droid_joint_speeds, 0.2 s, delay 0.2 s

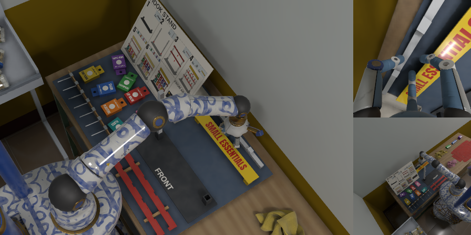R joints -12 68 -33 54 35 60 161, 707 -22 45, 10 0 -99, -99 -2 -10, 39, tips 0 -28 146, 24 13 147, -23 13 147. Torso joints 584. Base. Camera 7 -554 1674, 30 38 -87, 84 -54 5

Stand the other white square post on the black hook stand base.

[0.11, 0.22, -0.01, -0.47, -0.01, 0.19, 0.14, 0.73, 0.000, 0.000, 0.000, 0.000, 0.000, 0.000, 0.000, 0.000, 0.000, 0.000, 0.000, 0.000, 0.00]
